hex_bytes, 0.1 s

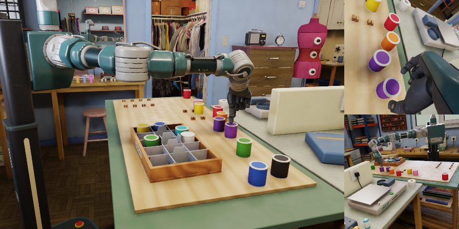R 224 278 908, -1 100 0, 34 1 94, 40, tips 15 9 124, 15 84 126, 7 44 74, -10 41 66, -21 40 59. Base. Camera 369, 0 29 96, 100 -1 0

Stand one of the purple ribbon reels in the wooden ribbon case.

8057FE84F800800800945800800800800800800800800800800800800800800800800800800
